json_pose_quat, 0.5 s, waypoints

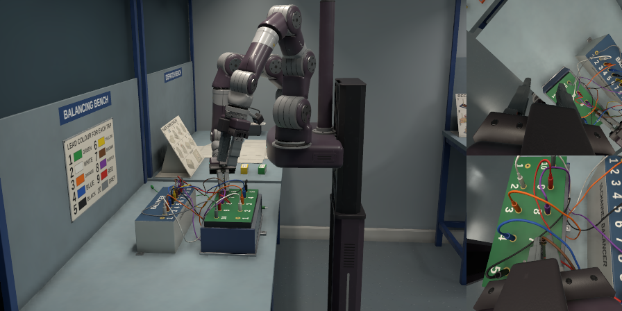R 303 105 137, -14 64 -75, 97 25 3, 11. L 247 445 338, 21 14 -97, 58 -82 1, 50. Base. Camera 72 1824 696, 11 -96 -24, -99 -11 -2
{"right": {"position": [0.303, 0.105, 0.137], "rotation": [0.268, -0.571, -0.742, -0.226], "gripper": 0.011}, "left": {"position": [0.247, 0.445, 0.338], "rotation": [0.033, -0.945, -0.302, -0.124], "gripper": 0.050}, "base": [0.000, 0.000, 0.000]}

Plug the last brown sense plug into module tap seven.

{"right": {"position": [0.303, 0.104, 0.135], "rotation": [0.267, -0.571, -0.743, -0.224], "gripper": 0.026}}
